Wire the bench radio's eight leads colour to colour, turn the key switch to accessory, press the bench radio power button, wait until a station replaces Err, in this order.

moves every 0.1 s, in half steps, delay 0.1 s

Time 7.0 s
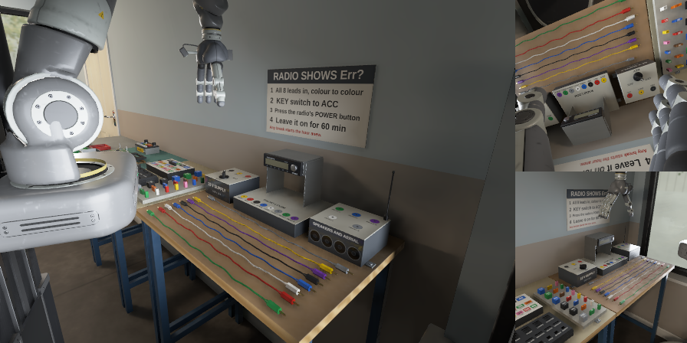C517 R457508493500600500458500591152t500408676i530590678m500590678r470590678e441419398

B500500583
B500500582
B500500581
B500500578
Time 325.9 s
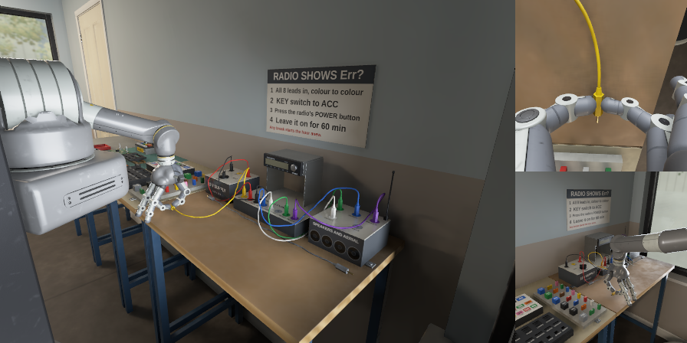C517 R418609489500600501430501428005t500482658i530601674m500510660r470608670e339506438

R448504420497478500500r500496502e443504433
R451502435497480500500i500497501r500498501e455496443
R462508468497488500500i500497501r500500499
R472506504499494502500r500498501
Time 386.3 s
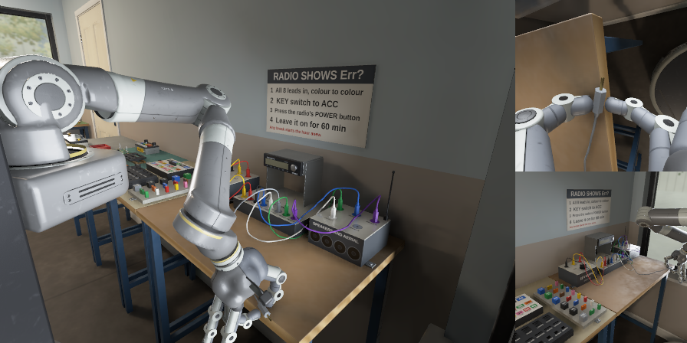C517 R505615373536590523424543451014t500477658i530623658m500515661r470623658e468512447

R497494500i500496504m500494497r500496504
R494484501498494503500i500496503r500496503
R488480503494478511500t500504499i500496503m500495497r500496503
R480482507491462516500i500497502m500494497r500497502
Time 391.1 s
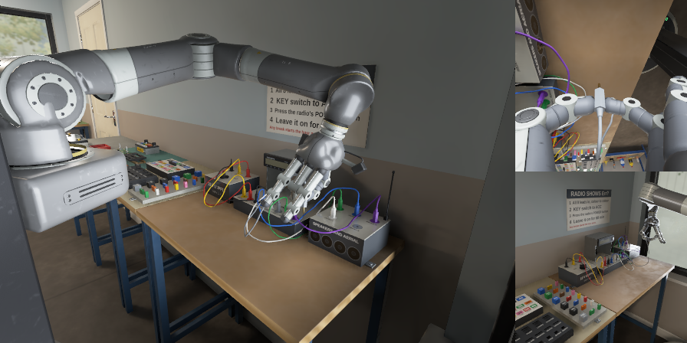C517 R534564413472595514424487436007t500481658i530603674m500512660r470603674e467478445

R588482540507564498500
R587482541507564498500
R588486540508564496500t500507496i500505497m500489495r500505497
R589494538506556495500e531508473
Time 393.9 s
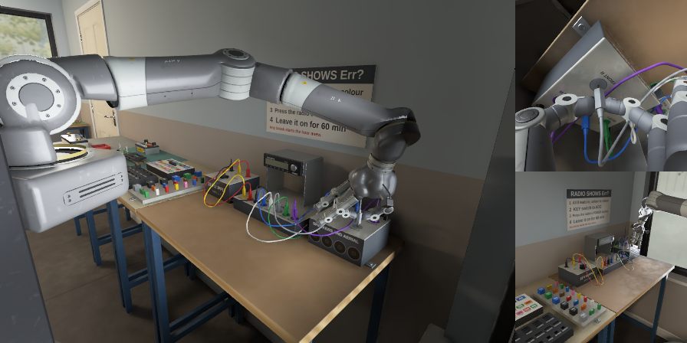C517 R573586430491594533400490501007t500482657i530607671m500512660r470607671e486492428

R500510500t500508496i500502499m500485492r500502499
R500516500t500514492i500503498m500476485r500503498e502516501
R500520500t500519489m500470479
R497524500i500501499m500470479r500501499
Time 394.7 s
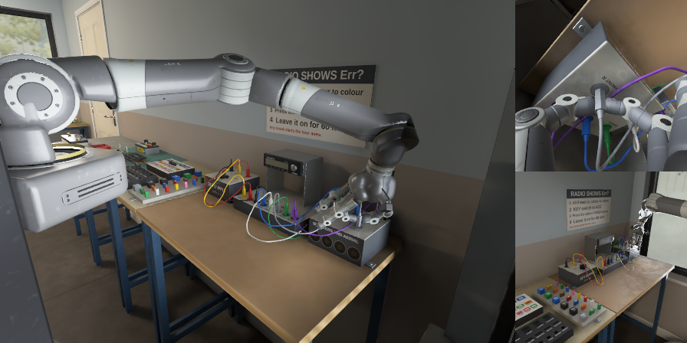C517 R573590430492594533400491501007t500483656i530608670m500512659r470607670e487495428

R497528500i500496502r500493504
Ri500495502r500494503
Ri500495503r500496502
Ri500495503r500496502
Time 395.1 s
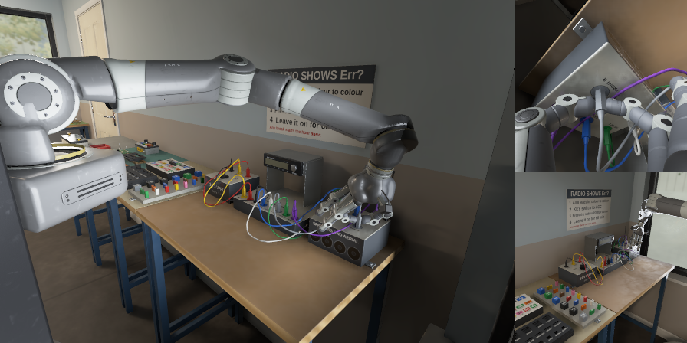C517 R573590430492594533400491501007t500483656i530601674m500513659r470600674e487495428

Rt500514493m500476486
R497520500t500505498i500501499m500490496r500501500
R498512499t500499500i500503498m500499500r500502499
R498504499t500498500m500501500
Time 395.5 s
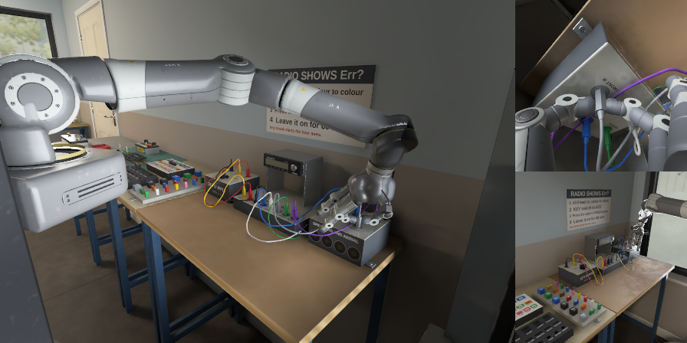C517 R573590430492594533400491501008t500482655i530599674m500513658r470599675e487495428

R497494498t500496500m500502500
R497480498t500496500m500503500
R496466495t500493502i500512493m500509501r500512493
R491448488t500494502i500516490m500507501r500516490
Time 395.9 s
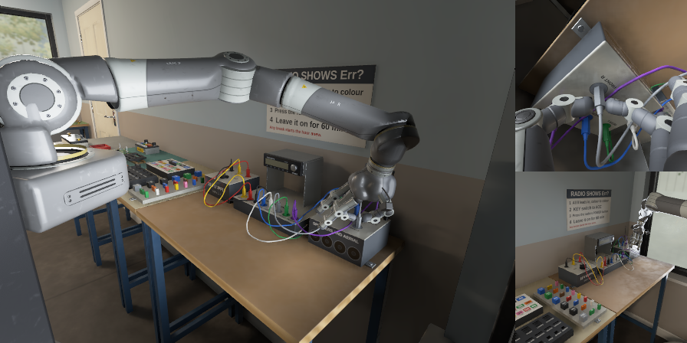C517 R572586429491594533400490501016t500477656i530603672m500517659r470602673e486492428

R491432483t500496502i500516489m500505501r500516490
R487416475t500500501i500513490r500513490e488452503
R483408469i500509493r500510492e484444501
R482416471i500506495r500507494e485444496
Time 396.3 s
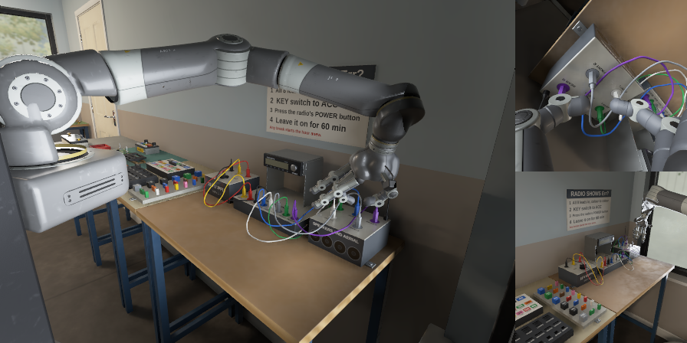C517 R569568424492594533400491501024t500475658i530622659m500522660r470620661e483480429

R485430476
R491460486r500501499
Ri500501498r500502498
Ri500502498
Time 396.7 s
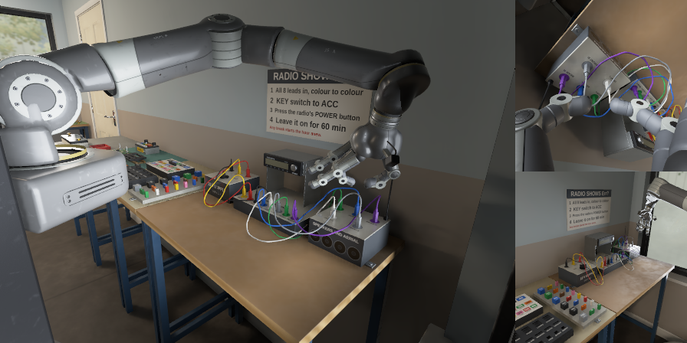C517 R567558421491594533400490501024t500475658i530623659m500522660r470623659e481474428

Ri500503497
R494500501t500496500i500503497m500505500
R464500505497506500500t500492500i500504496m500509500
R431500511494512501500
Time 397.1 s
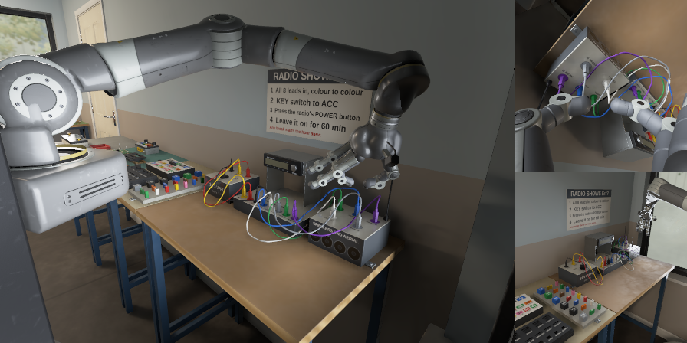C517 R564559421491594532401490503030t500472658i530621660m500526660r470623659e479473431

R399498516492516501500r500503497
R381498517489520501500e396478579
R379500520489522501500e386484576
R383500528490520503500e385488565
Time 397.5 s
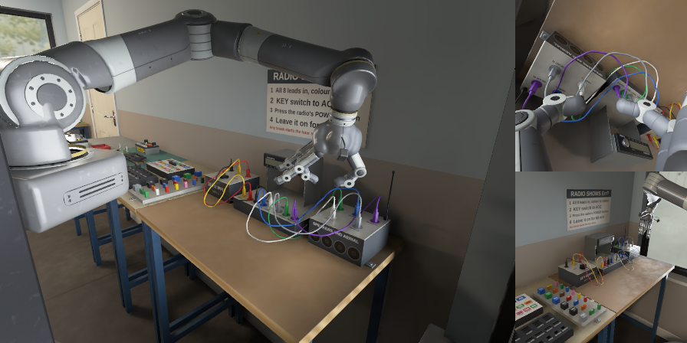C517 R543558424495596528402491517040t500467657i530621660m500531660r470623659e463468443

R392498549490518503500
R405496571490518503500
R415494588492518504500e384492532
R420494595492516504500e388498525
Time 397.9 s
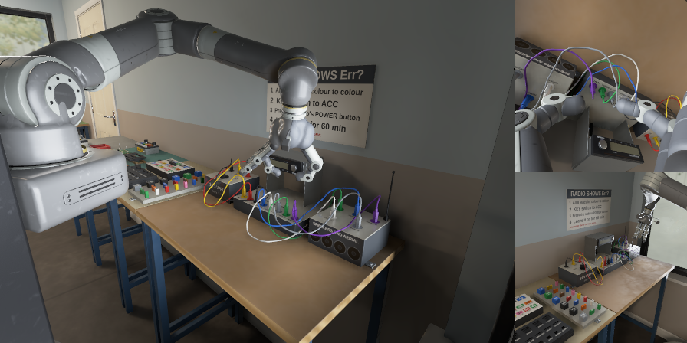C517 R520558437499598522406492532041t500467658i530621660m500531660r470622659e436465456

R423494597490516503500e389498516
R422494599492516504500e396498508
R422494599493516502500e403500501
R423494597493516502500e410500496
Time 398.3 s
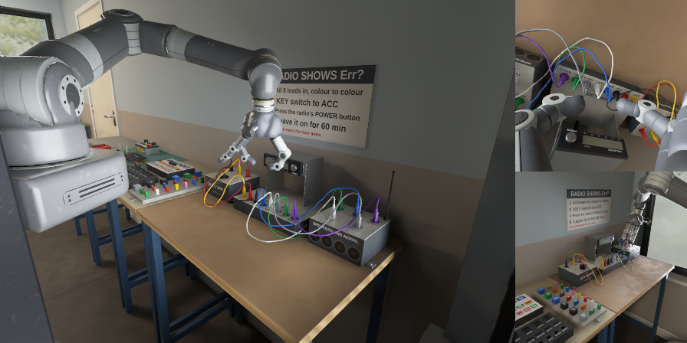C517 R501556461500599515412493546041t500467658i530621660m500531660r470622659e405465460

R422494599493516502500e418500492
R423494597493516502500e427502490
R422494599493516502500e437504490
R426496600493516502500e452506491
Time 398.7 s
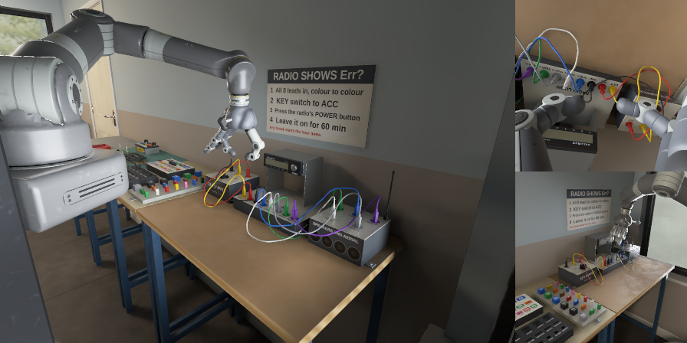C517 R483555483501600509418495557041t500467658i530621660m500531660r470622659e388466458

R439500602493516502500
R457506608494514501500
R480514615496512502500
R497520619496510502500e552532525
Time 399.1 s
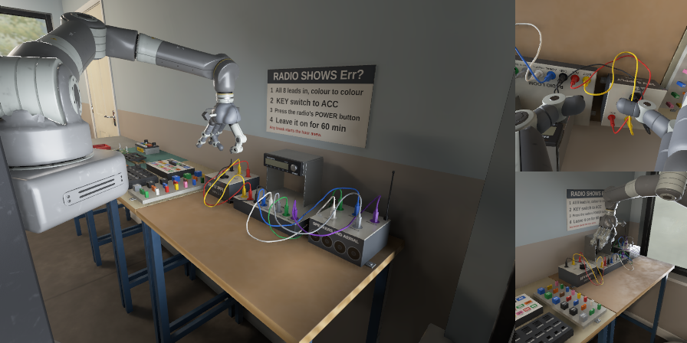C517 R473556504501600504424498565041t500467658i530621660m500531660r470622659e385468458

R506520618499508502500e562542527
R508520612499508502500
R506518598499508502500
R506514585500506500500
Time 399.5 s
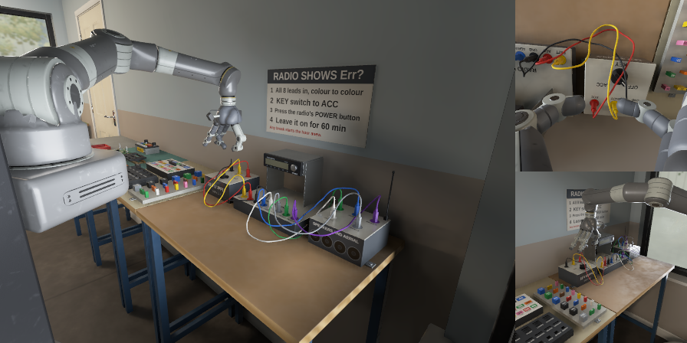C517 R474560532500600499430501571041t500467658i530621660m500531660r470622659e403478464

R504510554502504501500
hold
hold
hold
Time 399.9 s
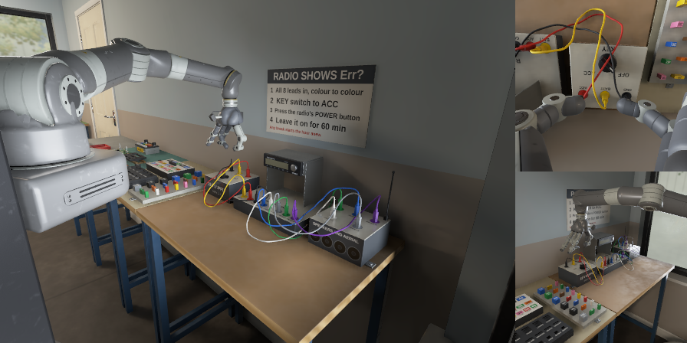C517 R474562538500600500431500573041t500467658i530621660m500531660r470622659e409481465

hold
hold
R503500500
hold
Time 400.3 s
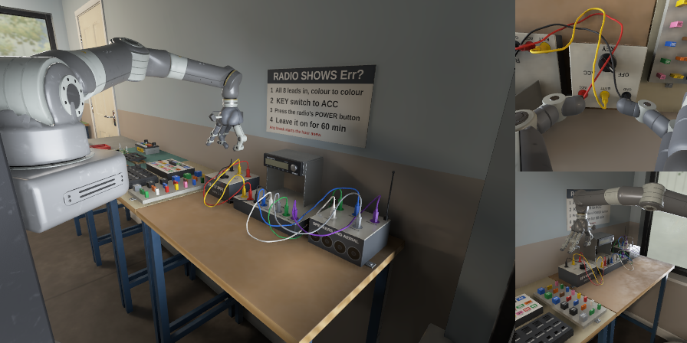C517 R474562538500600500431500572041t500467658i530621660m500531660r470622659e409481465

hold
hold
Rt500503502i500502498m500499502r500501499
Rt500518508i500485511m500498511r500485512
Rt500540513i500446528m500490522r500445529
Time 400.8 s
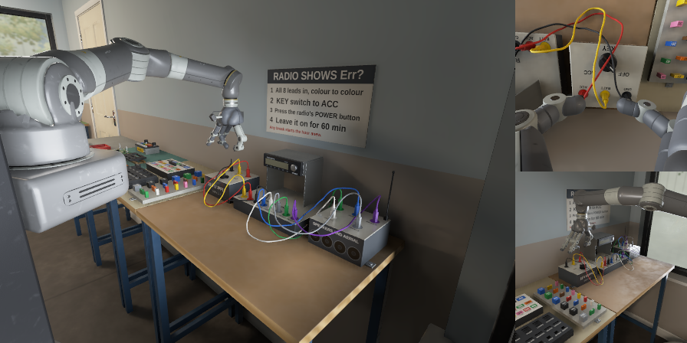C517 R474562538500600500431500572037t500471661i530617664m500531664r470619662e409481465

Rt500559507i500419528m500484524r500417529
Rt500565492i500416516m500482517r500412517
Ri500449504m500486506r500441504
Rt500536480i500477499m500488500r500468498
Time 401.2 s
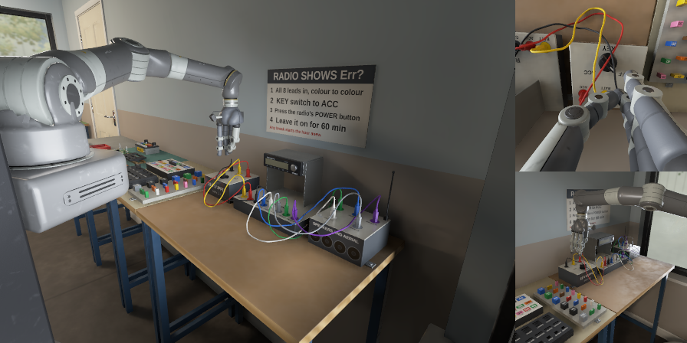C517 R475562538500600500431500572000t500521675i530524691m500536691r470527691e409481465

Rt500523484i500495499m500481498r500487498
Rt500508493i500494494m500474492r500489492
Rt500494498i500492478m500470475r500491475
Rt500479500i500495454m500473453r500497455
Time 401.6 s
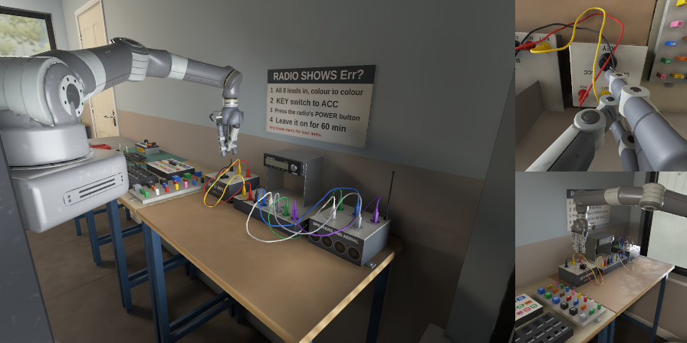C517 R475562538500600500431500572000t500523673i530506684m500535687r470506680e409481465

Rt500477501i500507452m500479449r500507452
Rt500478505i500512466m500481460r500510472
Rt500486504m500485473r500508491
Rt500491502i500505494m500500493r500505496
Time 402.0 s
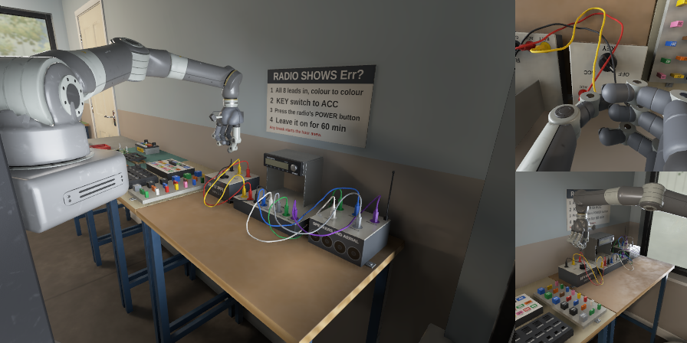C517 R475562538500600500431500572000t500504673i530511636m500517641r470511636e409481465

Rt500494502i500502498m500500495
R499510494m500498495
R497532485t500499502m500498495
R493554477m500498497
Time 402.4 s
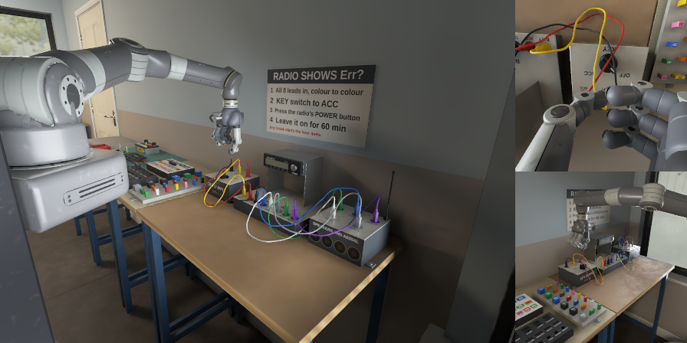C517 R474564538500600500431500572000t500498674i530514632m500517635r470514633e409482465

R492566474
R494564475
R497554485t500501500m500499500
R498544496
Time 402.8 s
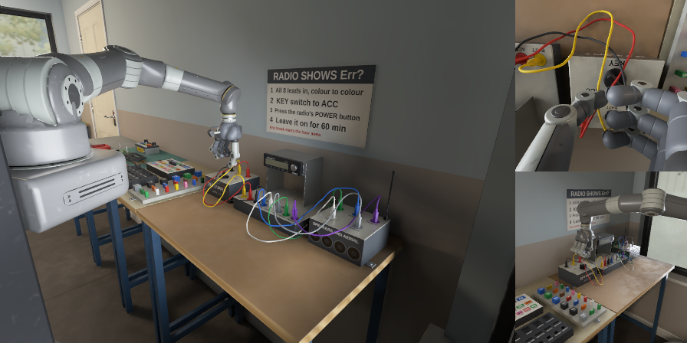C517 R473579532500600500431500572000t500499675i530514632m500516633r470514633e403487466

R500538500t500501501m500499499
R497528500t500501501
R487514500t500501501
R480504500m500499500
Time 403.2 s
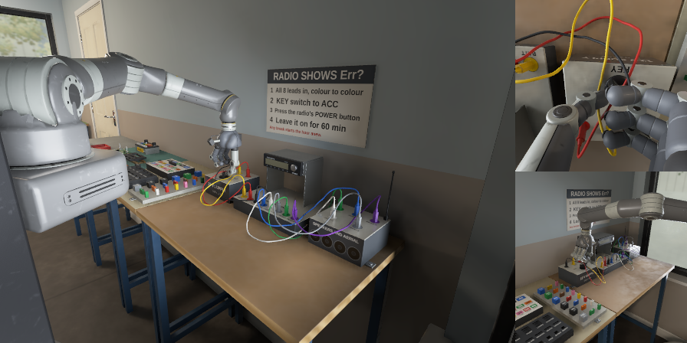C517 R472585532500600500431500572000t500500676i530514632m500515632r470514633e402491467

R480498500
R484500498
R481502498
R477500497t500502499
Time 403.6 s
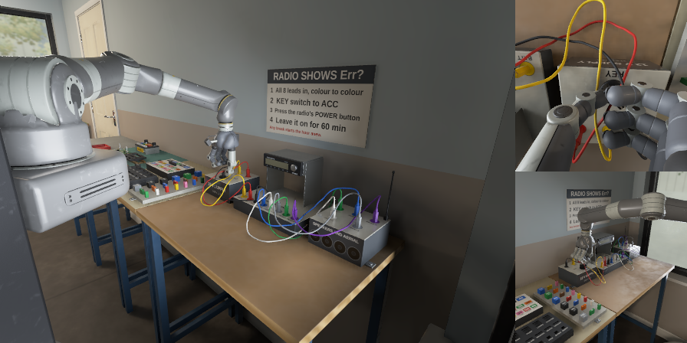C517 R470585532500600500432500573000t500498677i530514632m500514632r470514633e399490466

R474502498t500503498
R474502498t500504498
R480500503t500505498
R485500506500500500500t500506497
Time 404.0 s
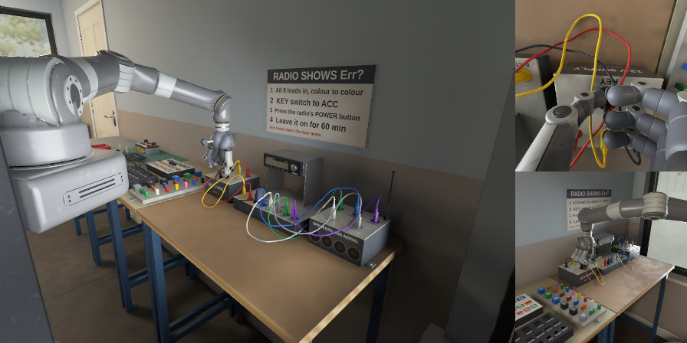C517 R466585532500600500431500573000t500497678i530514632m500514632r470514633e396490466

R486500509t500507497
R484500511t500508496
R485500513
R489500514t500508496
